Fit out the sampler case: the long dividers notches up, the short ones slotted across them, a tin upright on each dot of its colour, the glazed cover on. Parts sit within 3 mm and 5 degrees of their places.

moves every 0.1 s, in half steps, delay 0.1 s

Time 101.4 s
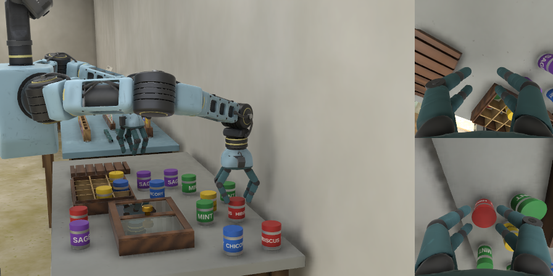C511 R518610599500600500401500489042t518471631i519529631m481529631r481471631e470534543 L434600709500600500572500430042t519530631i519471631m481471631r481529631e364529737

R498504499
hold
hold
hold
R498500499499502497500t500505500i500496500m500496500r500505500 L520496481500496500500
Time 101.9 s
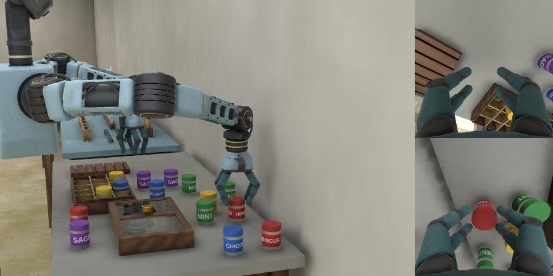C511 R518611599500600500401500489042t518471631i519529631m481529631r481471631e470535543 L434600709500600500572500430042t519530631i519471631m481471631r481529631e364529737

R496502500 L543494460500490500500
R496504500t500505500i500496500m500496500r500505500 L571494437500482500500
Rt500505500i500496500m500496500r500505500 L590498419500476500500
Rt500505500i500496500m500496500r500505500 L600498409500470500500
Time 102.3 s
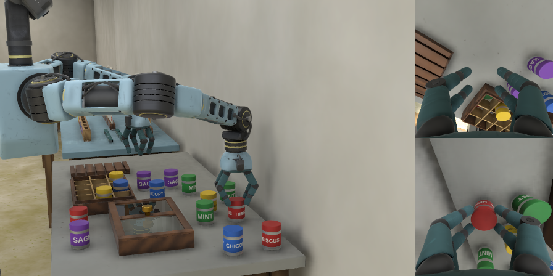C511 R518611599501600499400501490033t519476631i519525631m481525631r481475631e470535543 L441599703500600500576500435042t519530631i519471631m481471631r481529631e371529735

R498494499t500505500i500496500m500496500r500505500 L605500405499468497500
R497470501t500501500i500499500m500499500r500501500 L605506405499468497500e615502424
R494442503t500505498i500492498m500492498r500508498 L601512407499468497500
R477412513500496500500t500509496i500484495m500484495r500515495 L583526424499472497500
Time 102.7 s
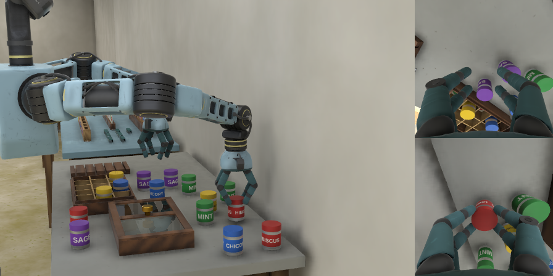C511 R518611599501600500400501490029t519479631i519524631m481524631r481478631e470534543 L456600691499600500585501447042t519530631i519471631m481471631r481529631e390529726

R459394525t500513496i500480493m500479493r500520493 L561536442499478497500
R431400542499494502500e490458492 L534530466
R407418556499494502500t500511496m500481493r500518493 L516520484
R387446568499492502500
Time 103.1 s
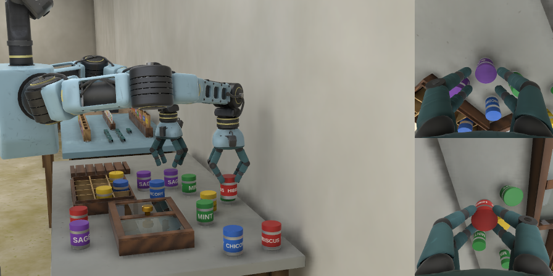C511 R512595603501600500401501488025t519481630i519522631m481522631r481480631e469529541 L468604680500600500591500459042t519530631i519471631m481471631r481529631e402531716

R377468574
R372486576501492503500 L497500501500500500500
R371494577501492503500e509482537
R368498578
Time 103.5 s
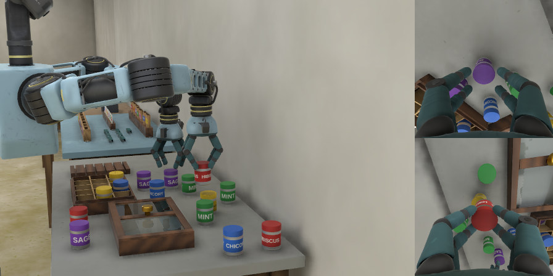C511 R496589613501600500401501485025t519481630i519522631m481522631r481480631e469525542 L468605679500600500591500459042t519530631i519471631m481471631r481529631e402532715

R368500578500494500500
R368500578500494500500
R368500578502492501500e511482579
R368500578501492503500e509480587
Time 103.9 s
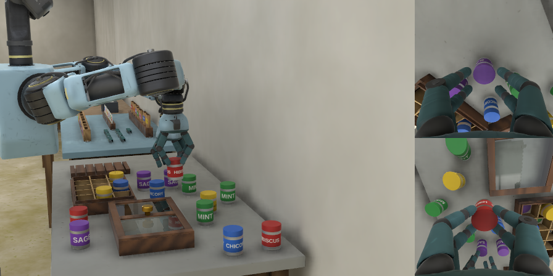C511 R473589627502600499402501481025t519481630i519522631m481522631r481480631e470523551 L468605680500600500591500459042t519530631i519471631m481471631r481529631e402532715

R368500578501492503500e505480599
R368502578501492503500e499480606
R368502578
R371506577502494501500
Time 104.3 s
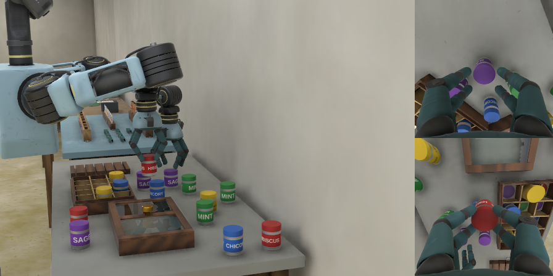C511 R453589639501600499403501477025t519481630i519522631m481522631r481480631e472519565 L468605680500600500591500459042t519530631i519471631m481471631r481529631e402532715

R375510575502494501500
R392520564502494501500
R414528549
R444524531
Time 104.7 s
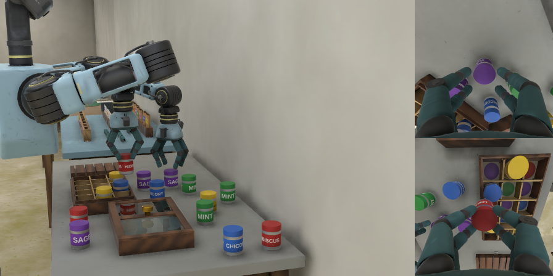C511 R437591650502600499403501474025t519481630i519522631m481522631r481480631e469518584 L468605680500600500591500459042t519530631i519471631m481471631r481529631e402532715

hold
hold
hold
hold
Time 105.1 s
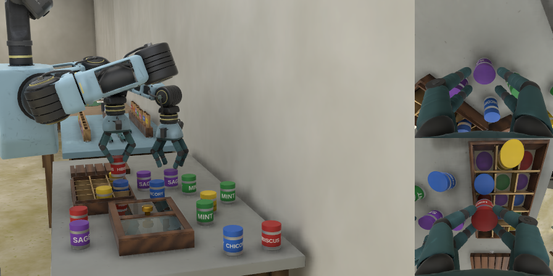C511 R430594654501600500404501473025t519481630i519522631m481522631r481480631e467520590 L468605680500600500591500459042t519530631i519471631m481471631r481529631e402532715

hold
R498514499501500503500 L500510500
R498530499e503512504 L501522498
R499546497t499510497i501481493m501481493r501518493e503518506 L501530498
R499554497e501518510 L499530497
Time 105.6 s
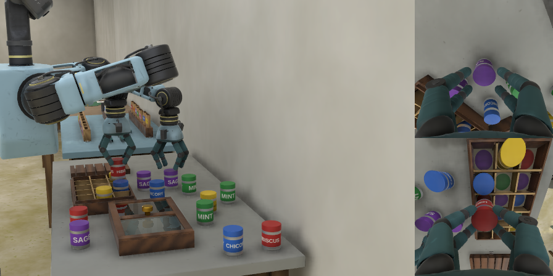C511 R430596654500600500404500473025t519481630i519522631m481522631r481480631e467521590 L468606680500600500591500459042t519530631i519471631m481471631r481529631e403533715

R497558496 L499522497
R498556499
R498550499
R498540499
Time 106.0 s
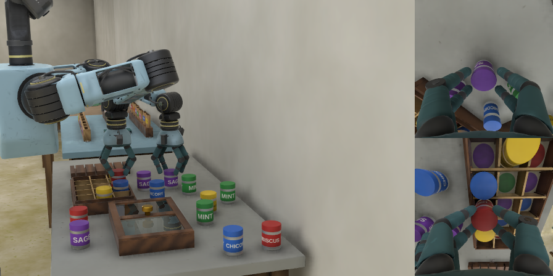C511 R430606654499600500404499473025t519481630i519522630m481522631r481480631e468524592 L468611680500600500591500459042t519530631i519471631m481471631r481529631e403535714

R498526499
hold
hold
hold
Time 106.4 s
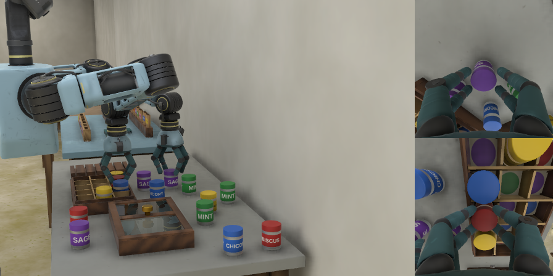C511 R430610654500600500404500473025t519481630i519522630m481522631r481480631e468527594 L468611679500600500591500459042t519530631i519471631m481471631r481529631e403535714

R498500499t500507498i501486495m501485495r501514495 L498500499t500494500i500504500m500505500r500495500
Rt500503500i500495499m500495499r500505499 L498502499
R498498499t500499500i500501500m500501500r500499500 L498504499t500494500i500504500m500505500
R499492497t500497500i500503500m500503500r500497500 Lt500494500i500504500m500505500r500495500
R503470495t500495500i500505500m500505500r500495500 Lt500494500i500504500m500505500
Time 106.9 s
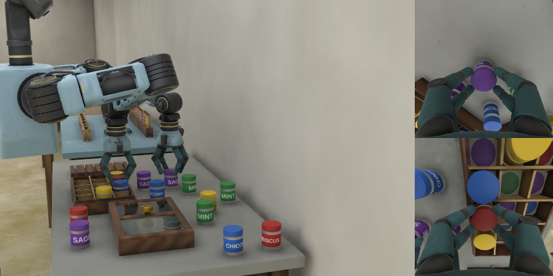C511 R430610654500600500404500473027t519480631i519523631m481523631r481479631e468527594 L468611679500600500591500459034t519525631i519474631m481475631r481525631e403535714

R512444486t500492500i500507500m500507500r500492500 L498494499t500499499i500501500m500502500r500496500
R539440462i500505500m500505500r500494500 L496474498501498498500t500497499i500503500m500504499
R570450436i500502500m500502500e523470401 L495448497501496498500t500492497i500511497m500512496r500490497
R593470414r500499500e523482378 L482420490500486500500t500487496i500518494m500519493r500484494
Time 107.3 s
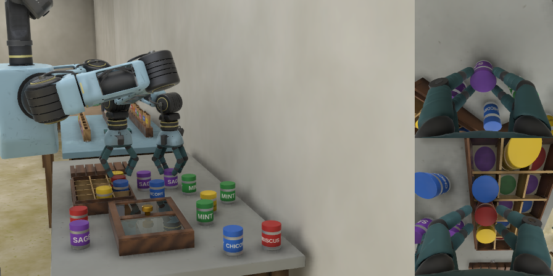C511 R432603652500600500404500473041t519472631i519529631m481530631r481472631e469524589 L468610680500600500591500459030t519522631i519476631m481477632r481522631e403535714

R606486403e519492366 L469402481500476500500t500490497i500514496m500515495r500487496
R610494399e511504364 L445404467500466500500t499490497i500514496r500487496
R611498397e501508366 L422416455500462500500t499489497i500516495m500516495r500485495
R611500397e492512370 L401442443499460502500t499487496i500518494m500518494r500484494
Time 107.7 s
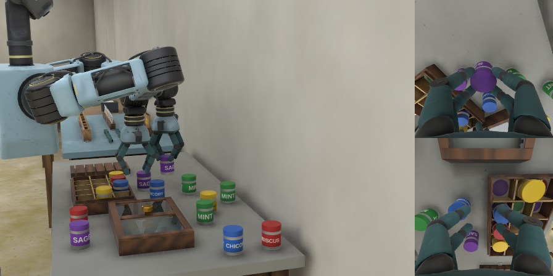C511 R448600638499600501404500473043t519471631i519529631m481530631r481471631e472522569 L465597677501600500595499469027t519520631i519477631m481479631r481520630e400527717

R611500397 L390464439499460502500i500519493m500519493r500483493
R611500397 L383482436499460502500
R613500398 L382492433499460502500r500483494
R614502396 L380496432498460504500e481472506
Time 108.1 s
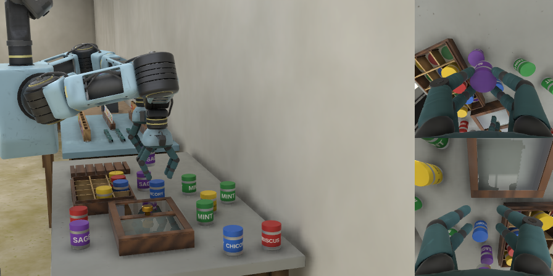C511 R463599624499600501404499473043t519471631i519529631m481530631r481471631e470524548 L451590670502600500599498488026t519520631i519477631m481479631r481519630e394521721

R614502396 L380500432498460504500
R611506397497500496500 L379506434498460504500
R607514401e473520446 L384512436499462502500
R589528417e481516464 L402520446499468502500
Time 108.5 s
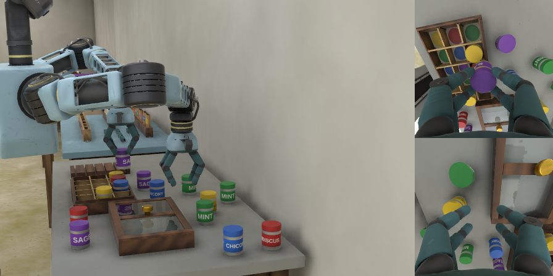C511 R484600606499600501404499473043t519471631i519529631m481530631r481471631e465528534 L430589658501600500599499512026t519520631i519477631m481479631r481520630e391516721

R567538436 L425526459499478502500
R540532460 L452522476
R520520481 L473514487498494504500
Lt499489497i500516495m500516495r500486496
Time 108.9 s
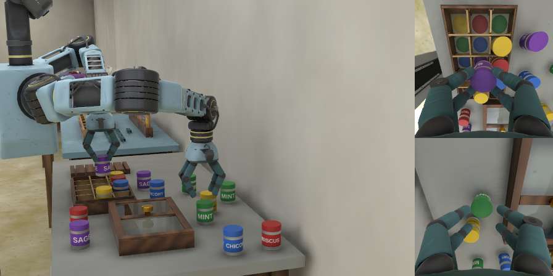C511 R496604595500600500404500473043t519471631i519529631m481530631r481471631e463531529 L418592650501600500596499526026t519520631i519478631m481479631r481520630e393515719

Lt499491498i500513496m500513496r500489497
Lt499491497
hold
hold
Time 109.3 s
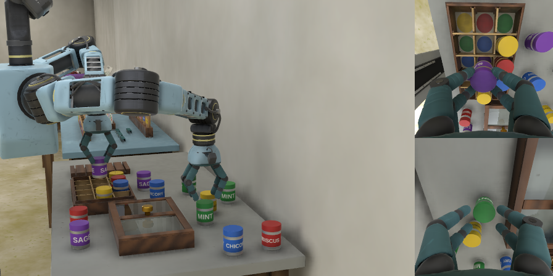C511 R497605594500600500404500473043t519471631i519529631m481530631r481471631e462531529 L416593650500600500596500527026t519520631i519477631m481479631r481520631e393515719

hold
hold
R497498501
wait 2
R497510501500498500500 L500516500501500498500
R497520501 L503530499
R498530499 L503546499
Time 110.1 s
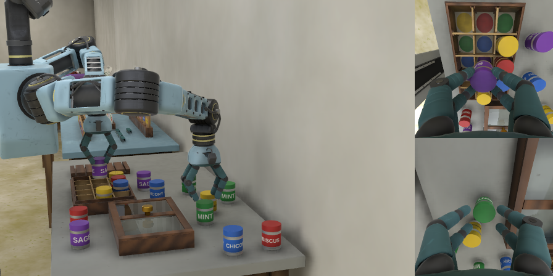C511 R497606594500600500404500473043t519471631i519529631m481530631r481471631e463531529 L416594650500600500596500527026t519520631i519477631m481479631r481520631e393515719

R498530499 L502554501
R496522498 L499558502t499490497i500515495m500515495r500486495
L497558501t499488496i500517494m500517494r500484494
R497504501500500500500 L497550501t500487495i500519493m500519493r500482493e516520493
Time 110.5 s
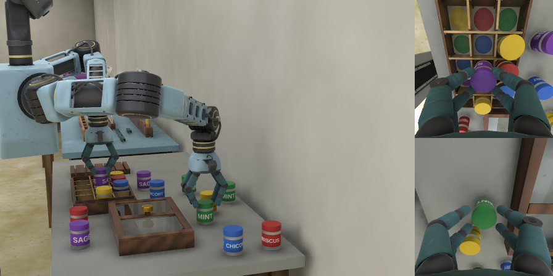C511 R497611594500600500404500472043t519471631i519529631m481530631r481471631e463532529 L417603650500600500596500528026t519520631i519477631m481479631r481520631e396519718

L497540501e513514489
L498526499
Lt499488496
hold
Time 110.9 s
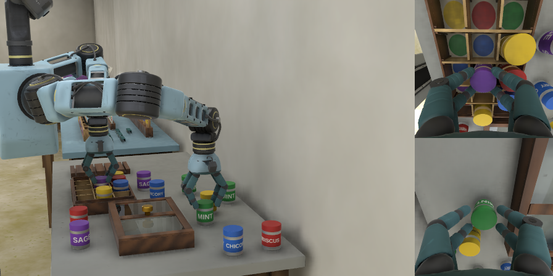C511 R497611594500600500404500472043t519471631i519529631m481530631r481471631e463533530 L417609650500600500596500527026t520519630i519477631m481479631r481519630e398522717

hold
L497500501
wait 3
L497500501
hold
hold
R496500498t500504500i500496500m500495500r500505500 Lt499494498i500510497m500510497r500491497
R496502498 L497498501t500501500i500500499m500499500r500500501
R496504498t500504500i500496500m500495500r500505500 Lt500502500i500498500m500498500r500502500
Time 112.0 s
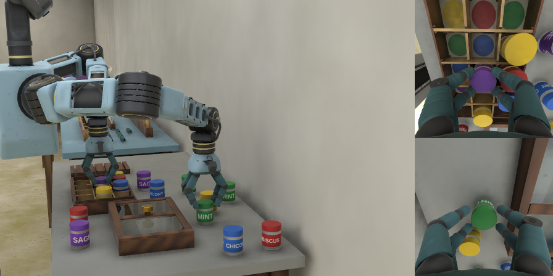C511 R497611594500600500404500472042t519471631i519529631m481530631r481471631e463533529 L417609650501600500596500527026t519519631i519477631m481479631r481519630e399522716

Rt500504500i500496500m500495500r500505500 L499492502t500504500i500496500m500496500r500504500
Rt500504500i500496500m500495500r500505500 L502470505t500508500i500493500m500493500r500508499
R497494501t500504500i500496500m500495500r500505500 L510448510t499508500i500493500m500493500r500508500
R497472501t500502500i500501500m500501500r500499500 L537444532t499505500i500497500m500496500r500505500
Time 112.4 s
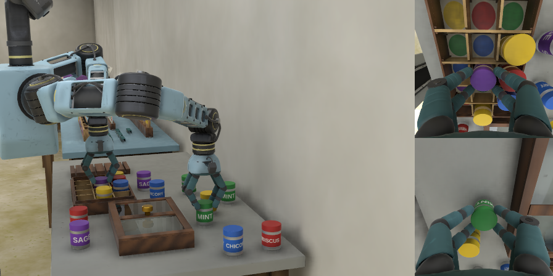C511 R497612594500600500404500472031t519477631i519524631m481523631r481477631e463533529 L417608650501600500596499527036t519525631i519473631m481474631r481524631e398521717

R494444503t500504499i500493499m500493498r500507498 L565452556i500500501m500499500
R481416510t500508498i500485496m500485495r500515495e490472490 L590470577
R463398521 L600486589
R437402536t500509497i500485495m500485495r500516495 L603500591i500501500
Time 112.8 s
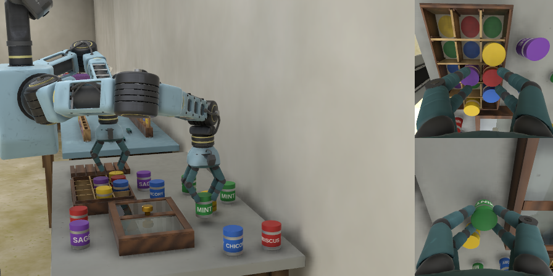C511 R496605594500600500404500472028t519478631i519522631m481522631r481479631e462531528 L426600657500600500596500527044t518530631i519470631m481471631r481529631e393519721

R412418548t500510496i500484494m500483494r500518493 L600512589
R392444559t499511496i500482493m500482493r500519492 L585526574
R380466564 L561538554
R374484568r500518493e521470546 L536532534
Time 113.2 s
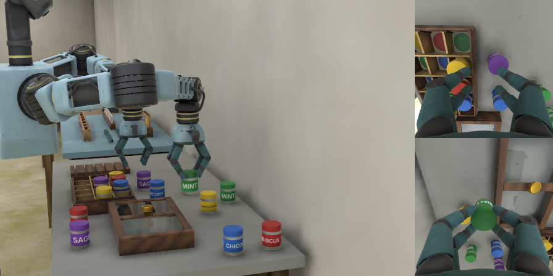C511 R484591601501600500404501472026t519479630i519522631m481521631r481480631e462527529 L442601670500600499596500527043t518530631i519471631m481471631r481529631e391523723

R373494569t500510497
R371498568
R371500568
R371500568e527466597
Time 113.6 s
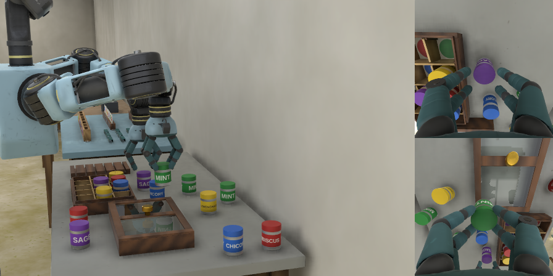C511 R465589612501600500404501472026t519479630i519522631m481521631r481480630e465522537 L446605675500600500596500527043t518530631i519471631m481471631r481529631e392525723

R370502570e523462608
R368502569
R368502569
R371506568
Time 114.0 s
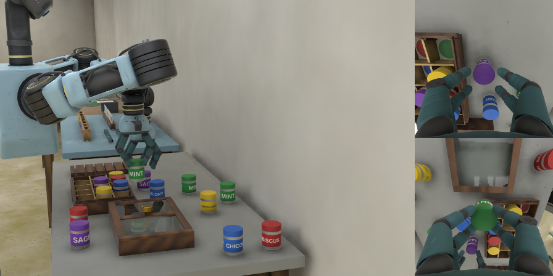C511 R446589623501600499404501472026t519479630i519522631m481521630r481480630e469516553 L446605675500600500596500527043t518530631i519471631m481471631r481529631e392525723

R375510566e491480637
R394520556
R417528543
R444524527
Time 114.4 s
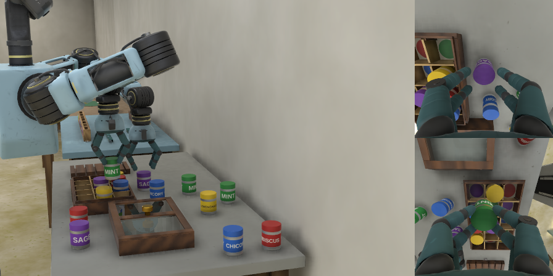C511 R427590634501600499404501472026t519479630i519522631m481521630r481480630e469513575 L446605675500600500596500527043t518530631i519471631m481471631r481529631e392525723

hold
hold
hold
hold
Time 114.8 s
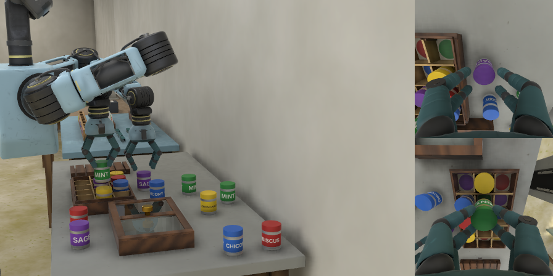C511 R420593637500600500404500472026t519479630i519522631m481521630r481480630e467513583 L446605675501600500596499527043t518530631i519471631m481471631r481529631e392525723

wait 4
R501500498 L499498497
hold
hold
hold
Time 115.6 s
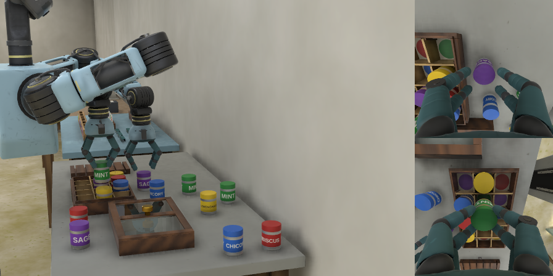C511 R420594637500600500404500472026t519479630i519522631m481521630r481480630e467513583 L446605675501600500596499527043t518530631i519471631m481471631r481529631e393525723

hold
R497516496 L499512497
R497532496 L499522497
R497546496 L501532498499500502500
R498554499 L501530498
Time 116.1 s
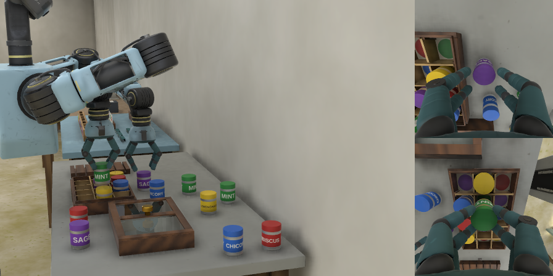C511 R420596637500600500404500472026t519479630i519522631m481521630r481480630e468514583 L446606674500600500596500527043t518530631i519471631m481471631r481529631e393526723

R498558499e502522522 L501522498e508504493
R498558499e500522521 L499512497e506500497
R497550496
R497540496
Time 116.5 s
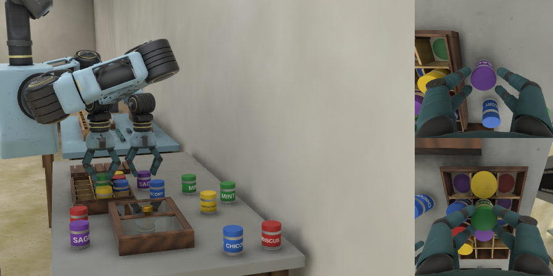C511 R420605637500600500404500472026t519479630i519522631m481521630r481480630e468518587 L447610674500600500596500527043t518530631i519471631m481471631r481529631e394527722

R498526499
Rt499510497i501481493r501518494
R498504499
hold
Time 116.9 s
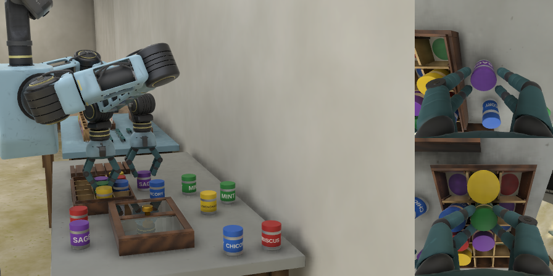C511 R420610637500600500404500472026t519479630i519522631m481521630r481480630e468520588 L447611674500600500596500527043t518530631i519471631m481471631r481529631e394527722

hold
Rt500505498i500490497m500491497r500510497 L498502499501500498500t500495500i500505500m500505500r500496500
R498500499t501500500i500501500m500499500r500501500 L497504501
R498498499t500498500i500502500m500502500r500498500 Li500505500m500505500r500496500
R500492500t500496500i500504500m500504500r500496500 L498504499t500496500i500505500m500505500r500496500
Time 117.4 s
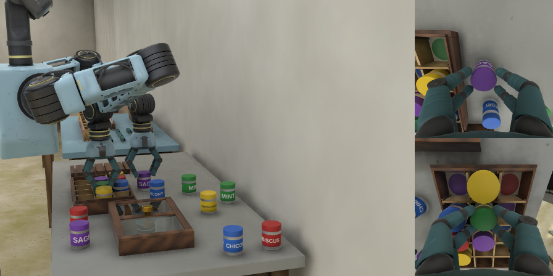C511 R420610637500600500404500472028t519478630i519522631m481521630r481479631e468520588 L447611674500600500596500527036t518526631i519474631m481474631r481526631e394527722

R502470496500502500500t499494500i500506500m500507500r500493500 L498502499t500496500i500505500m500505500r500496500
R510446490500504500500t499494500i500506500m500507500r500493500 L498496499t500496500i500505500m500505500r500496500
R539442467500508500500t500496501i500503500m500504500r500496500 L497474496t501500500i500502499m500501500r500500501
R569450444500514500500e515474385 L497450494t500495499i500509497m500508498r500493498
